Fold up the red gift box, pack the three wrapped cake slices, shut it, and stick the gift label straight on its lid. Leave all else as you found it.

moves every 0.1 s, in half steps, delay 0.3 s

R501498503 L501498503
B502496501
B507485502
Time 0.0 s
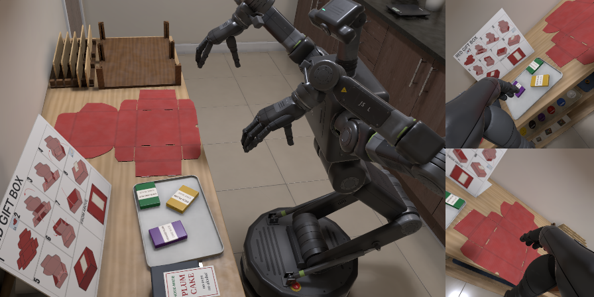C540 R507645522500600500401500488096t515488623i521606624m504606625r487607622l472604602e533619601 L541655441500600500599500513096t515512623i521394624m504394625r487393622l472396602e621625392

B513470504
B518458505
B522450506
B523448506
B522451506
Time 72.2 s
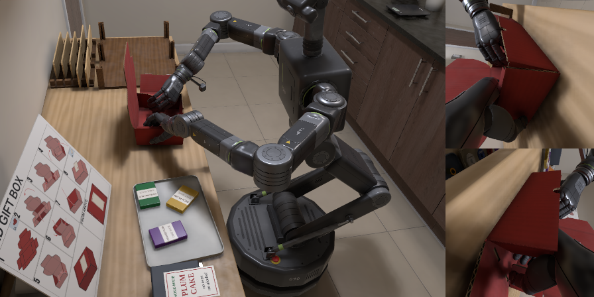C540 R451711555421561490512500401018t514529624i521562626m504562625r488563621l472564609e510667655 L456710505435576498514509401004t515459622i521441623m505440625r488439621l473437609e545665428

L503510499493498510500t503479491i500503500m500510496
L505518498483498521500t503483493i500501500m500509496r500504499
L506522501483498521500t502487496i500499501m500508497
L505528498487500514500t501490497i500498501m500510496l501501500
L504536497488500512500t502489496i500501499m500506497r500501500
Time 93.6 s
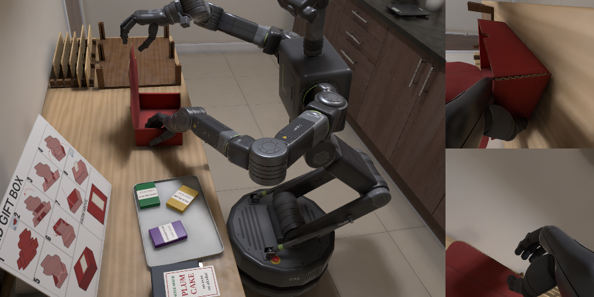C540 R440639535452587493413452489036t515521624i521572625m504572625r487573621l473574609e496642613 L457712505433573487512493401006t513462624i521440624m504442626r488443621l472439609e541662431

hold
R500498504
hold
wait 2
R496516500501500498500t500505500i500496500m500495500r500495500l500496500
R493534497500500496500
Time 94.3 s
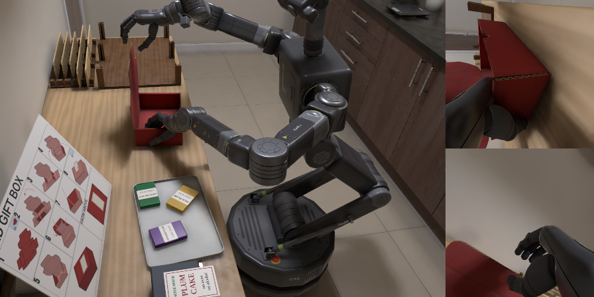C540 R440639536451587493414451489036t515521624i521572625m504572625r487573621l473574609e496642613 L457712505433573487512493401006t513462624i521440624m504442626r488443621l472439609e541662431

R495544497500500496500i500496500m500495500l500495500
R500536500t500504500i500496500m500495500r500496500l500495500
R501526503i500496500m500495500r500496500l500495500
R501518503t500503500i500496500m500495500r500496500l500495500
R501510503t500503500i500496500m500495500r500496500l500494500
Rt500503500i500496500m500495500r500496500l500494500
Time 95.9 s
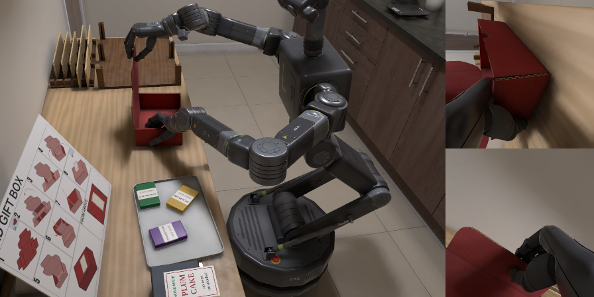C540 R439649535452588494413452489006t515532624i521554625m504551626r487553622l472557609e495649615 L457712505433573487512493401006t513462624i521440624m504442626r488443621l472439609e541662431

R540516508495500538500t504533485i499486493m501491495r501494497l501498499
R537518506495500538500r502492496l501497499
R533524505495502539500i499487494m500490495
R531532506495502538500
R522540504495502535500e497534505
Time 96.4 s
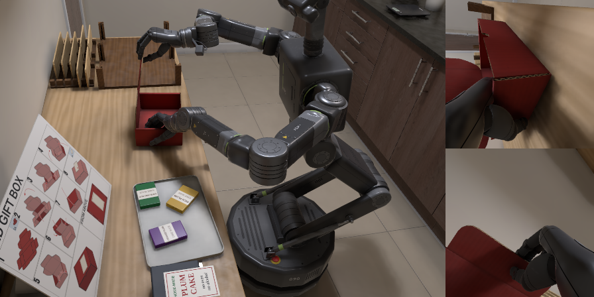C540 R447651536427568491432427491000t515537623i521551624m505550625r487551623l472558609e495654621 L457712505433573487512493401006t513462624i521440624m504442626r488442622l472439609e541662431

R514544504495502533500t503527487i497486493e498534499
R497548501495502529500e497536501
R480548500498500523500t503526488m503488493l500499500
R466546497499500517500
R460540496499500511500
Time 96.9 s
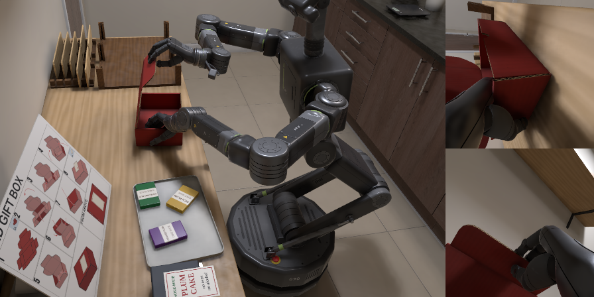C540 R454656537409540488460408495000t516539623i524551624m502550625r487551623l473556609e495661623 L457712505433573487512493401006t513462624i521440624m504442626r488442622l472439609e541662431

R461536495499502506500t503529486i495488494m497489494r501494497
R465540495500500504500
R471540495500500504500
R479538497501500503500t503530486i493489495m497489495r501495498e499514493
hold
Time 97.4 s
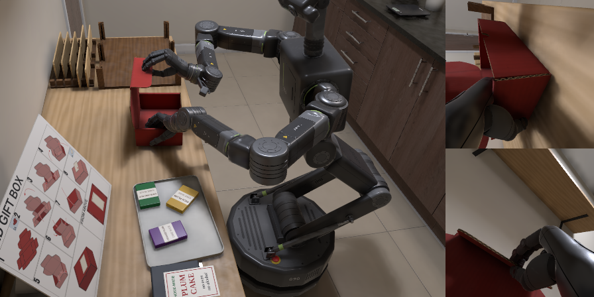C540 R447661536404525488475403497000t516537623i526550623m508552625r487550622l473556609e495667622 L457712505433573487512493401006t513462624i521440624m504442626r488442622l472439609e541662431

R492526498
Ri498484493m501486493
hold
hold
R494518499t500515494i494492496m501493497r501496498 Lt501493497i500499500m500502499r500501500
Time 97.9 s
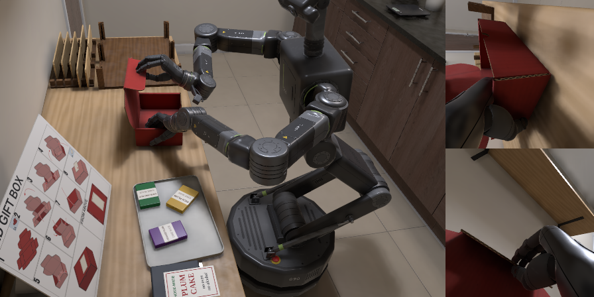C540 R444664535403519487481402497000t514539623i521553625m502555627r486553623l473556609e495668621 L457712505433573487512494401006t513461624i521440624m504442626r488442622l472439609e541662431

Rt498501500i495500500m500500501r500501500 L504510502t500499500i500499500m500500501r500499500
R494516499t498500500i496501500m500501500r500501500l500501500 L504508502t500501500m500499500l500499500
Rt499499500i499501500m500501500r500501500l500502500 Lt500501500i500498500m500498500r500498500l500498500
R499504502t499499499i499500499m500501498r500501499l500503500 L504504502t500502500i500496501m500497500r500497500l500497500
R503500504t499498499i499501499m500501499r500502499l500504500 L504500502t500502500i501495501m500497500r500497500l500496500
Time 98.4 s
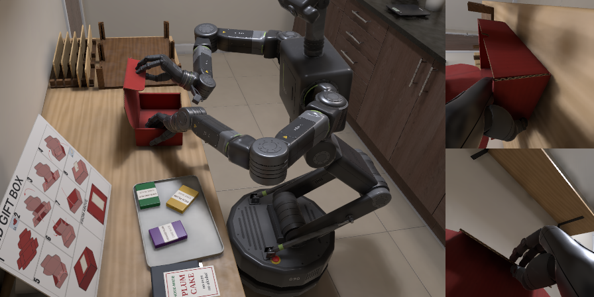C540 R444665536403520488481402498002t515538623i525555625m502557628r487554624l473556609e495669621 L457712505433573487512494401007t513462624i520440624m504441626r488442622l472439609e541662431

R519492507501498494500t500491500i499507499m500512500r500509498l500508500 L505480503500500496500t501512500i501486502m500491500r500491500l500492500
R537484511502494490500t501485501i500514499m501514498r500519499l499512501 L508456502502498490500t502516500i501477501m500488499r500487500l500488500
R556472531504488486500t501481501i498519498m502515496r501519498l498516501e512472550 L512422499505494485500t502520500i500475500m500487499r500483500l500485500e503456504
R565464555506484483500t501484501i497521498m502513497r502514498l499515500e524462580 L517402492508492479500t502519500i500480500m500485500r500481500l500482500
R556464584506484483500t500491500i496516498m501507499r501508499l500512499e542462613 L524400467507490475500t501519500i500484500m500483500r500485501l500483499
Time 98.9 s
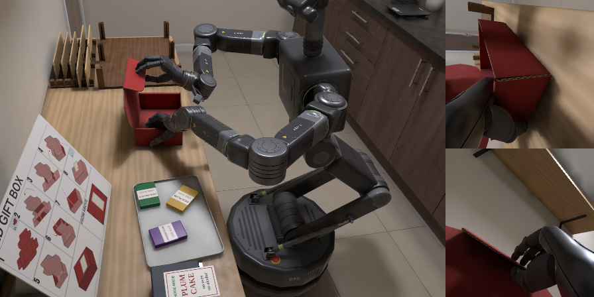C540 R446665536404524486476403496017t514532623i523563625m502565628r486562623l473562609e495668623 L457710505436576487512493401022t513470624i521432625m504435626r488435622l472432609e541660431

R540476603507484481500i499503501r500503500e565472635 L532418438508490473500t500519500i500488501m500481500r500483500l500484497
R530484614507482481500t500499500i500496502m500500501e591476649 L531438411508490473500t500516500i500487499m500479499r500482499l500486495
R527486612507482481500i501494502l500501500e611482645 L529458396508490473500t500516499m500481500r500484499l500489495
R515492613507482481500r500499500e629492634 L518482387508490473500i500495499l500492496
R500496613507482481500i500498500e639500614 L506500384508490473500r500494500
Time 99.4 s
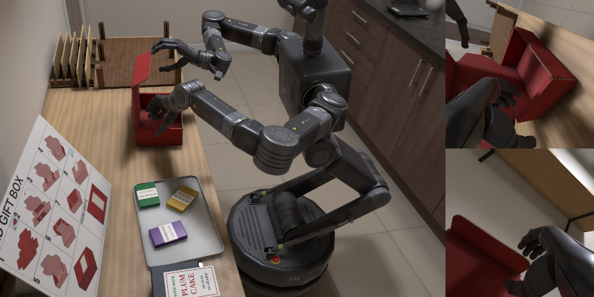C540 R458659551410537477465407488053t515515624i520586623m504580625r488580621l472581609e503661645 L463690499451586488518497402074t515496624i521403625m504412626r488412623l472408608e546651429

R481506615505482480500i500499500e639506594 L494518382508490473500
R469510613505482480500 L486528385507492475500
R464514605506484483500 L483532390507492477500r500499500
R463514593505484485500 L484530397506492478500
R469510574504486486500 L488522417504492482500
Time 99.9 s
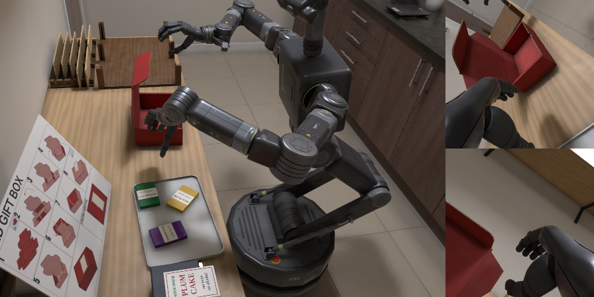C540 R459659582424554465452416475050t515514624i521579625m504580626r487580621l472582609e541659680 L467687468475597493527500404096t515512623i521394624m504394626r488394622l472396602e554654423

R477504558502490490500 L494518438502494486500
R490500531 L497508468
L501502489499500497500
R502500501
hold
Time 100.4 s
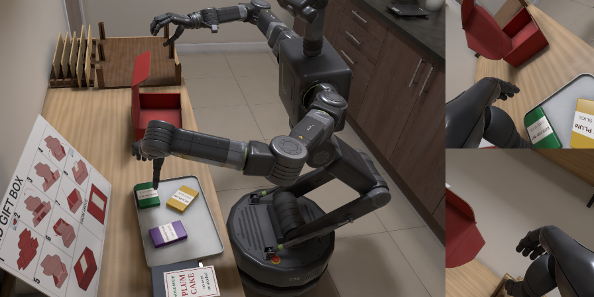C540 R451662601435564459446423466050t515514624i521579625m504580626r487580621l472582609e551661684 L464693447490599497532501405096t515512623i521394624m504394626r488393622l472396602e549656426

hold
hold
hold
R504498497
hold
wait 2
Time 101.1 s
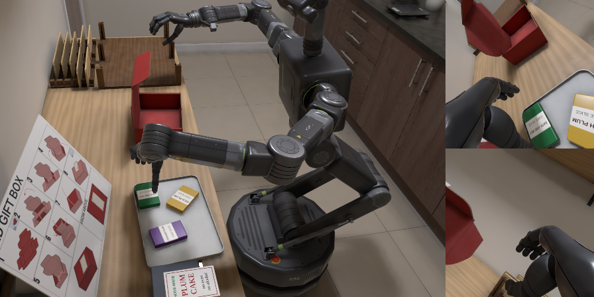C540 R451662603435564459446423466050t515514624i521579625m504580626r487580621l472582609e551661684 L464694446492600497532500405096t515512623i521394624m504394626r488393622l472396602e548656426

L501520498500498500500e505502498
L502542496500496500500
L502556496
L502556496500498500500
L502548496
